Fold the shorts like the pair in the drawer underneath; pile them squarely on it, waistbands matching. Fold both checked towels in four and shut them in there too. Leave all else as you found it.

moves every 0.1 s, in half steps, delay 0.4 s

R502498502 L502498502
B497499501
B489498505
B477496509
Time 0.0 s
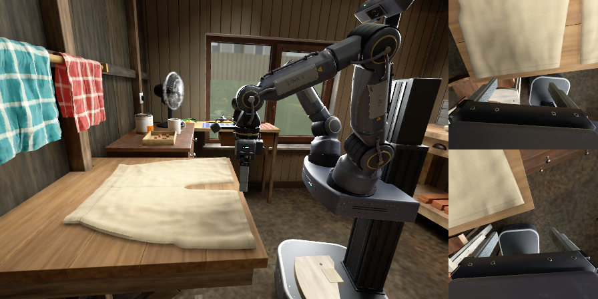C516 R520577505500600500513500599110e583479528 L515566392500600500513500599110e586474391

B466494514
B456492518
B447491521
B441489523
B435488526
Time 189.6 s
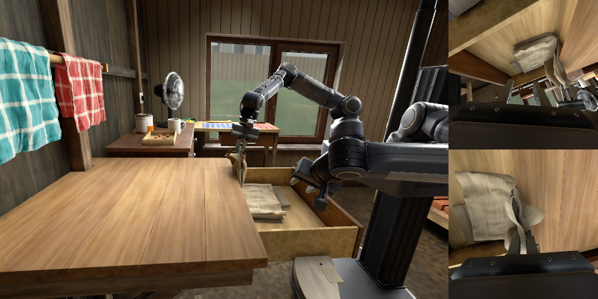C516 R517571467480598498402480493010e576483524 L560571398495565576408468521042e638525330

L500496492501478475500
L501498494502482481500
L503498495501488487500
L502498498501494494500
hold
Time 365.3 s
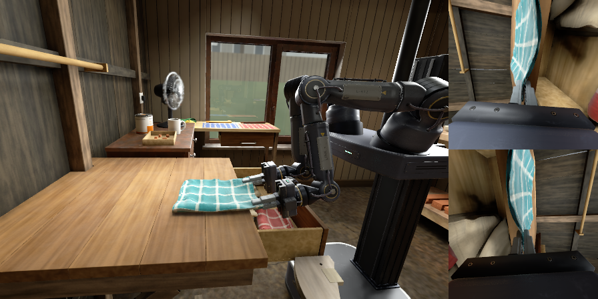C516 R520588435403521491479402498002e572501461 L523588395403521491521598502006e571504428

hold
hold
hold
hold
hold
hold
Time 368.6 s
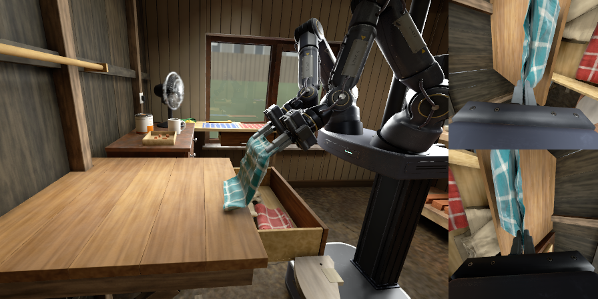C516 R528542436425566492435424494003e585445489 L532542396424565492565576506003e606435421

R519474504502500489500 L521470504502500489500
R529478504502500489500 L529474504500500490500
R540482504500502490500 L540478504500500490500
R544488505500502490500 L544486505502500489500
R544496505502500489500 L542494505502500489500
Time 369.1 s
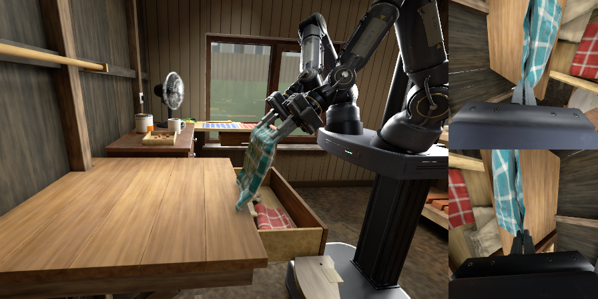C516 R532534436430572493429430493003e590439495 L535534396430571493571570507003e619427413

R540504506502500489500 L540504506500500490500
R540514506502500489500 L540512506500500490500
R538524506500500490500e494506501 L540522506502500489500
R538528504500500490500e491508498 L538528504502500489500
R536532504502500489500e490508494 L536532504500500490500
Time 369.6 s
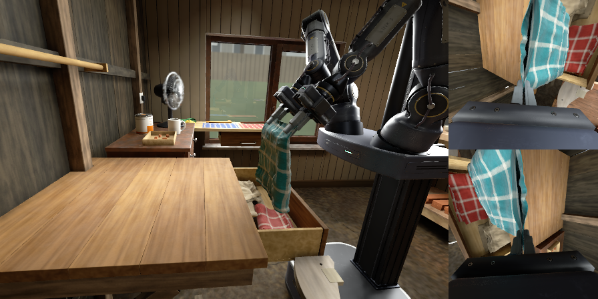C516 R542532437437578494422437493003e593435498 L546531397437578494577563507003e629423408

R535532503502500491500e492508490 L536532504500500492500
R536532504500500492500 L536532504500500492500
R534530505500500492500 L533528503500500492500
R532532505500500492500 L531530503500500492500
R531532503501500494500 L529530504501500494500
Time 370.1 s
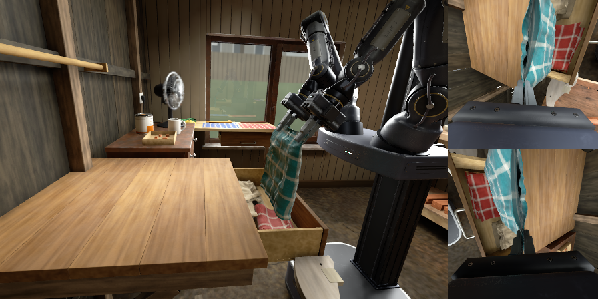C516 R552541438445583495417445493003e592437497 L556540398445583494583556508003e628423408

R529532502501500494500 L529532504501500494500
R529534504500500492500 L529532504503500493500
R528534504500500492500 L529534504502500491500
R526534505501500494500 L526532505500500492500
R521528504501500496500 L521526504
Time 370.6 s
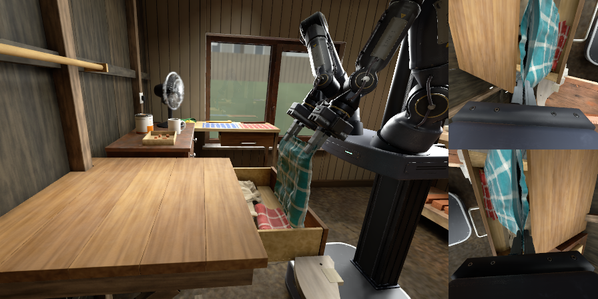C516 R559548439450586495414450493003e590439494 L563547399450586495586551508003e624425410

R515520503501500496500 L515520503499500496500
R508510500 L509510502
hold
R502498502
hold
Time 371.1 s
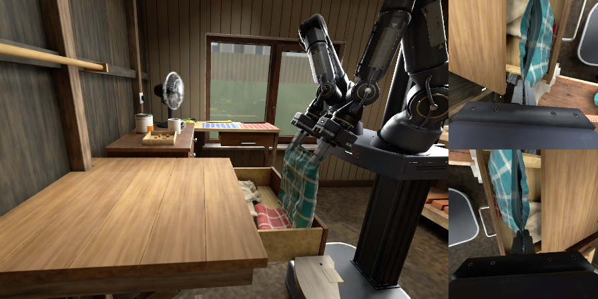C516 R565556440455589496411455492003e588442490 L568555400455589495589546508003e617428413

hold
hold
hold
hold
hold
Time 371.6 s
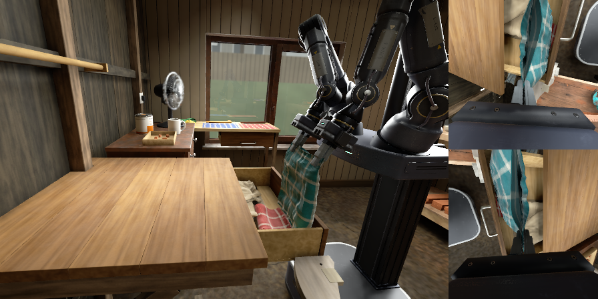C516 R565557440455589496411455492003e588442489 L569556400455589495589545508003e616429413

hold
hold
hold
hold
hold
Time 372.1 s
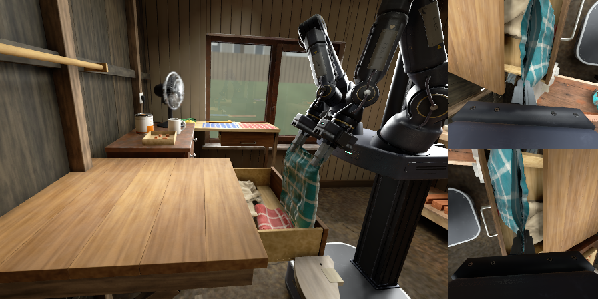C516 R565557440455589496411455492003e588442489 L569556400455589495589545508003e616429413

hold
hold
hold
hold
hold
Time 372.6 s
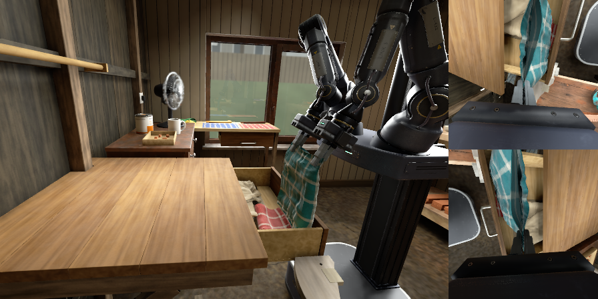C516 R565557440455589496411455492003e588442489 L569556400455589495589545508003e616429413

hold
R507504503 L506502501
R513508503 L508506500
R517514502500498498500 L511512502502500498500
R519520502 L513518501
